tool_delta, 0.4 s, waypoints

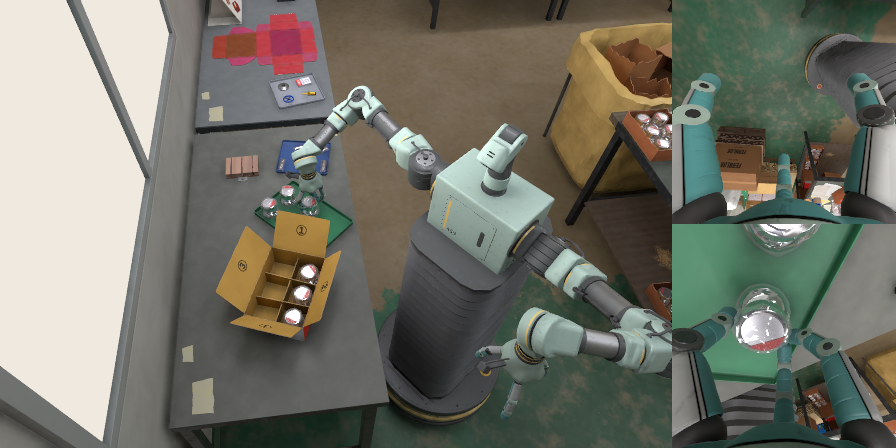R -91 1458 1282, 11 99 9, 78 -14 61, 42, tips 0 -64 146, 9 7 149, -10 6 147. L 385 1104 424, 0 100 0, -67 0 74, 142, tips 0 82 147, 71 -41 147, -71 -41 147. Base. Camera 2345, 0 78 62, 100 1 0

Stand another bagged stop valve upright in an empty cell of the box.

R500500500500500500485t500518502i495484494m505486494 L500500500 B500500500
